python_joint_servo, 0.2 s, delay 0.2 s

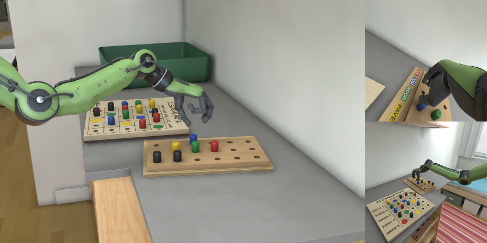R joints 33 31 71 -64 35, 645 -494 889, 17 -15 -97, 72 -66 22, 31, tips 15 24 124, 24 70 126, 6 70 125, -10 40 66. Torso joints 680. Base. Camera -211 -1211 1299, 70 63 -35, 66 -75 -1
arm.servo_j([0.580, 0.543, 1.233, -1.112, 0.603])
arm.gripper.move(0.031)
arm.move_thumb(0.015, 0.024, 0.124)
arm.move_index(0.024, 0.070, 0.126)
arm.move_middle(0.006, 0.070, 0.125)
arm.move_ring(-0.010, 0.040, 0.066)
torso.move(0.680)
base.move(0.000, 0.000, 0.000)

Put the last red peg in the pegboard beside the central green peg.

arm.servo_j([0.613, 0.632, 1.072, -1.045, 0.684])
arm.move_thumb(0.015, 0.023, 0.124)
